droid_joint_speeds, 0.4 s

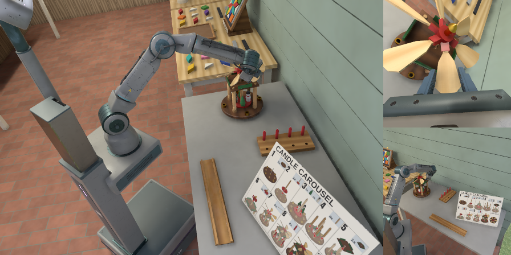R joints 27 43 -26 76 65 65 -158, 643 -341 249, 59 29 -75, 80 -20 56, 46. Torso joints 485. Base. Camera -386 -927 1027, 51 53 -67, 62 -77 -14

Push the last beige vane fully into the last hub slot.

[-0.21, -0.30, -0.08, 0.56, 0.14, -0.56, 0.23, 0.67, 0.000, 0.000, 0.000, 0.000]
